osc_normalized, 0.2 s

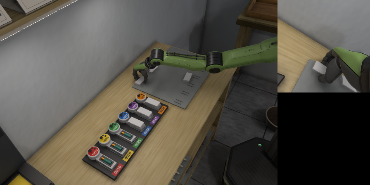R 617 -576 25, 0 0 -100, 48 -88 0, 36, tips 15 21 124, 23 72 126, 6 72 126, -10 40 66. Base. Camera 956 393 918, -23 -68 -70, -93 36 -5

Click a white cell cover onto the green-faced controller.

[0.000, 0.000, 0.000, 0.000, 0.000, 0.000, 0.65, 0.000, 0.014, 0.000, 0.000, -0.025, 0.000, 0.000, -0.029, 0.000, 0.000, 0.000, 0.000, 0.000, 0.000, 0.000]
